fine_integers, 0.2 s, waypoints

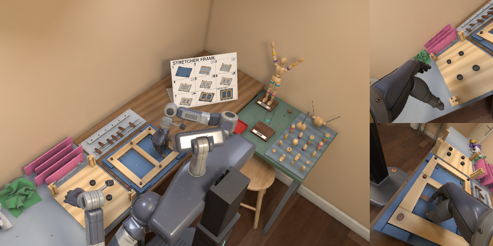R 380 -220 23, -16 -9 -98, 1 100 -9, 13, tips 15 27 124, 16 66 125, 6 43 74, -10 41 66, -22 39 60. L 347 321 203, 0 0 -100, -100 0 0, 96, tips 15 12 123, 21 -106 124, 4 -106 125, -13 -107 122, -28 -104 102. Base. Camera -335 658 1571, 37 -54 -76, -76 -64 9
38007,-21999,2305,-226,-29831,1346,1271,1462,2694,12435,1568,6588,12474,614,4343,7441,-1018,4054,6565,-2164,3926,5959,34674,32079,20312,22206,-22192,-6,9600,1505,1201,12308,2110,-10566,12423,400,-10620,12530,-1254,-10691,12154,-2814,-10437,10222,0,0,0

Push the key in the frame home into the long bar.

39416,-20835,4059,-97,-30005,1223,1308,1452,2754,12436,1490,6588,12553,654,4341,7387,-1021,4058,6582,-2141,3926,5960,34724,32069,20297,22194,-22187,-9,9600,1503,1200,12308,2110,-10567,12423,400,-10620,12530,-1255,-10691,12154,-2815,-10437,10222,0,0,0
